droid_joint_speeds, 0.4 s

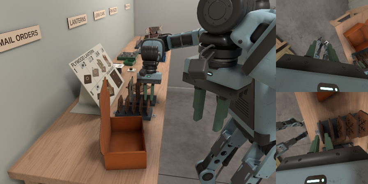R joints 82 46 -75 120 -104 84 0, 404 -146 100, 6 20 -98, 95 -31 -1, 18. L joints 109 68 -66 114 -76 115 -101, 379 362 317, -1 1 -100, 50 -87 -1, 36. Torso joints 486. Base. Camera 563 674 549, -12 -89 -45, -99 14 -1

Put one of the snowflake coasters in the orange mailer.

[-0.06, 0.00, -0.03, -0.03, -0.07, -0.07, -0.04, 1.00, 0.00, 0.00, 0.00, -0.01, 0.00, 0.00, 0.00, 0.67, 0.000, 0.000, 0.000, 0.000]
